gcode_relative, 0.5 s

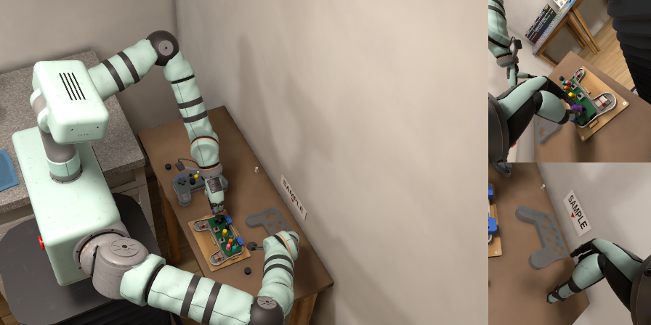R 491 -190 64, -1 0 -100, 82 57 0, 54, tips 12 -7 104, 12 84 105, 5 37 62. L 366 20 73, -1 1 -100, 1 100 1, 1, tips 13 -29 104, 13 -49 105, 6 -37 54. Base. Camera 4 -836 1452, 29 55 -78, 90 -43 3

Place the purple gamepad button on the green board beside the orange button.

T1 G91 G1 X-0.1 Y-0.7 Z-0.1
T2 G91 G1 X17.9 Y-96.8 Z-6.6 A0.1 B0.0 C0.0 S0.0
